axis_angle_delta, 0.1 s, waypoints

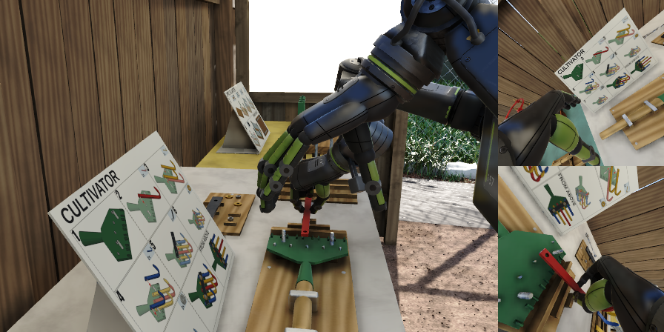R 433 -112 86, 3 -45 -89, 100 0 4, 1, tips 15 35 124, 16 58 125, 7 45 63, -10 43 56, -22 42 51. L 403 329 272, 0 0 -100, -100 0 0, 96, tips 15 12 123, 21 -106 124, 4 -106 125, -13 -107 122, -28 -104 102. Base. Camera 406 814 451, 16 -95 -28, -99 -16 -1

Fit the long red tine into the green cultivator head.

right position: -0.1 0.0 -0.2; rotation: 0.97 -0.04 0.23 0.4; gripper: 0.0; thumb: 0.3 2.3 -1.0; index: 0.5 -2.3 -1.1; middle: 0.0 0.0 0.0; ring: 0.0 -0.1 0.0; little: 0.0 0.0 0.0
left position: 0.0 0.0 0.0; rotation: 0.11 -0.97 0.24 0.1
base: 0.0 0.1 0.0
